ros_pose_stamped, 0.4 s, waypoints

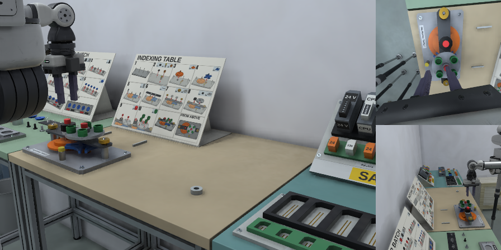R 558 323 177, 0 0 -100, 99 15 0, 36. Base. Camera -24 -594 368, 75 61 -26, 63 -78 -2
pose: {position: {x: 0.5579, y: 0.3227, z: 0.1769}, orientation: {x: 0.652, y: 0.758, z: 0.001, w: 0.000}}
gripper: {position: 0.0355}
base: {forward: 0.0000, left: 0.0000, turn_left: 0.000}

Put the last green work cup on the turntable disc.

pose: {position: {x: 0.5584, y: 0.3216, z: 0.1989}, orientation: {x: 0.652, y: 0.758, z: 0.001, w: 0.000}}
gripper: {position: 0.0587}
base: {forward: -0.0001, left: 0.0000, turn_left: 0.000}
